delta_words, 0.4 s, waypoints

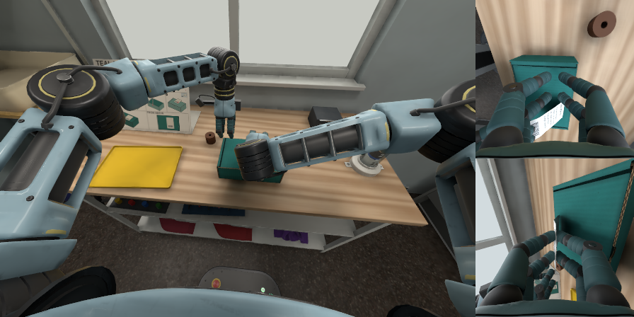R 65 372 367, 15 60 78, -11 80 -59, 0, tips 18 -4 130, 19 6 130, -19 5 130, -19 -5 130. L -40 381 433, 0 100 -9, 9 9 99, 9, tips 18 13 131, 19 -12 131, -19 -12 131, -19 13 131. Base. Head 6 50. Camera 521, 0 77 63, 100 0 0

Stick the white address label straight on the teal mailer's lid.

R right 1 down 8 near 3t500522487i500471479m500469477r500530479 L right 12 down 2 away 1 open 1t501500501i500500500m500500500r500500500 B500500500
